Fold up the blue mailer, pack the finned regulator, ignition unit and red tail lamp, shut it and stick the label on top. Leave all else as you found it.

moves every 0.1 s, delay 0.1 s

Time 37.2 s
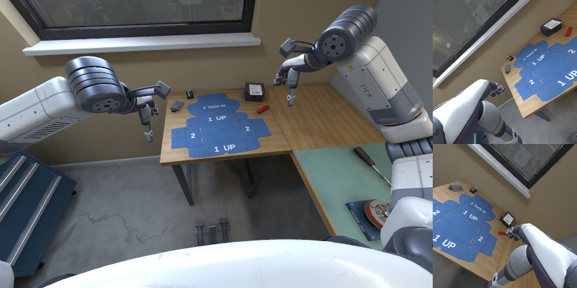C552 R556578362500600500488500599096t515488623i521606624m504606625r487607622l472604602e616574297 L449588334500600500512500401096t515512623i521394624m504394625r487393622l472396602e377564280 E493552

B544500500
B551500500
B549500500
B538500500
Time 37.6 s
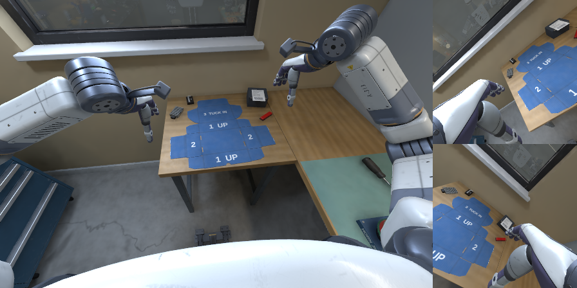C552 R556578362500600500488500599096t515488623i521606624m504606625r487607622l472604602e616574293 L449589334500600500512500401096t515512623i521394624m504394625r487393622l472396602e378564276 E493552

B521500500
hold
hold
hold
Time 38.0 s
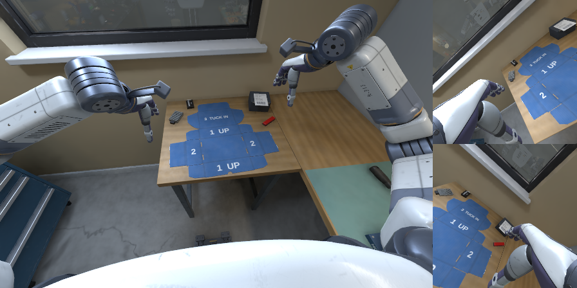C552 R556578362500600500488500599096t515488623i521606624m504606625r487607622l472604602e616574297 L449589334500600500512500401096t515512623i521394624m504394625r487393622l472396602e377564279 E493552

hold
hold
hold
hold
